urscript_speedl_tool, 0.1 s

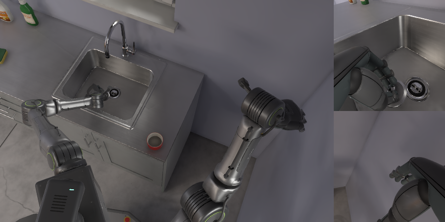R 340 868 401, 0 100 0, 93 0 37, 114, tips 18 -13 147, 25 124 148, 5 125 149, -15 125 145, -33 123 122. L -330 1713 984, 29 91 29, 71 -1 -70, 13, tips 18 -37 147, 28 -67 148, 8 -68 150, -12 -52 66, -26 -50 60. Camera 2580, 3 89 45, 100 -3 0

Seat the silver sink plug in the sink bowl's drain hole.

speedl(in_tool([0.000, 0.000, 0.000, 0.00, 0.00, 0.00]), a=5) # right
rq_move(0) # right
set_thumb([0.000, 0.000, 0.000]) # right
set_index([0.000, 0.000, 0.000]) # right
set_middle([0.000, 0.000, 0.000]) # right
set_ring([0.000, 0.000, 0.000]) # right
set_little([0.000, 0.000, 0.000]) # right
speedl(in_tool([0.047, -0.024, 0.085, 0.00, 0.00, 0.00]), a=5) # left
rq_move(255) # left
set_thumb([0.000, 0.000, 0.000]) # left
set_index([0.000, 0.000, 0.000]) # left
set_middle([0.000, 0.000, 0.000]) # left
set_ring([0.000, 0.000, 0.000]) # left
set_little([0.000, 0.000, 0.000]) # left
